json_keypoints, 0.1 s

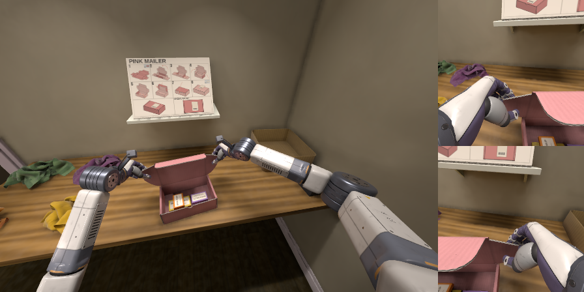R 709 -90 1000, 16 55 -82, 98 -15 9, 21, tips 15 28 125, 21 65 125, 4 65 126, -12 66 121, -28 68 109. L 658 218 1002, 32 -47 -82, -89 -46 -8, 22, tips 15 -28 124, 21 -65 125, 4 -65 125, -12 -66 121, -28 -68 109. Base. Camera 137 -15 1461, 82 -14 -55, -17 -98 0
{"right": {"points": [689.6, -155.6, 1098.1, 688.2, -86.8, 997.7, 729.0, -93.1, 1001.3], "thumb": [14.8, 28.4, 124.6], "index": [21.5, 64.7, 125.4], "middle": [4.4, 65.0, 125.5], "ring": [-12.2, 65.6, 121.5], "little": [-27.5, 67.6, 109.2]}, "left": {"points": [619.2, 274.4, 1100.1, 639.2, 208.0, 1000.0, 676.2, 227.2, 1003.4], "thumb": [15.0, -28.3, 124.4], "index": [20.7, -65.0, 125.1], "middle": [4.3, -65.2, 124.8], "ring": [-12.2, -65.8, 121.4], "little": [-27.6, -67.8, 109.2]}, "base": [0.0, 0.0, 0.000]}

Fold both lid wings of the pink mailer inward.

{"right": {"points": [689.8, -155.4, 1098.1, 691.8, -87.1, 998.0, 725.8, -92.4, 1001.0], "thumb": [14.8, 34.4, 124.6], "index": [21.5, 59.7, 125.4], "middle": [4.4, 60.0, 125.5], "ring": [-12.2, 60.6, 121.5], "little": [-27.5, 62.6, 109.2]}, "left": {"points": [619.3, 274.4, 1100.1, 641.8, 209.3, 1000.2, 673.8, 225.9, 1003.2], "thumb": [15.0, -33.3, 124.4], "index": [20.7, -61.0, 125.1], "middle": [4.3, -61.2, 124.8], "ring": [-12.2, -60.8, 121.4], "little": [-27.7, -62.8, 109.2]}, "base": [0.0, -0.1, 0.000]}
